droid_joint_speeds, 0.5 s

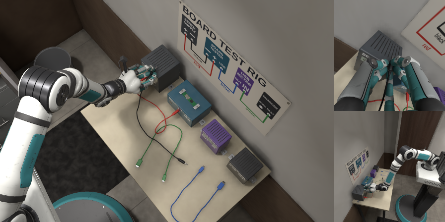R joints -39 67 95 37 -51 96, 680 347 145, 91 13 -40, 1 -96 -29, 15, tips 0 -17 148, 18 -6 147, 10 12 148, -9 12 147, -13 -4 147. Torso joints 842. Base. Camera 385 -274 1369, 20 33 -92, 85 -53 -1

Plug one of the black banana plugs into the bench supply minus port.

[0.00, 0.00, 0.00, 0.00, 0.00, 0.00, 1.00, 0.000, 0.032, -0.019, -0.046, 0.017, -0.030, -0.027, -0.038, -0.030, 0.028, -0.038, -0.030, 0.046, 0.015, -0.032, 0.000, 0.000, 0.000, 0.000]
